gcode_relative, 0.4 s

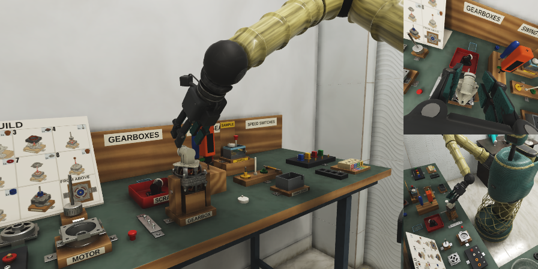R 660 -57 221, 71 -14 -69, -19 -98 0, 45. Base. Camera 156 366 315, 72 -68 -14, -69 -72 -3

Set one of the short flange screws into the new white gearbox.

G91 G1 X-4.0 Y46.9 Z33.3 A3.9 B17.7 C0.6 S34.1
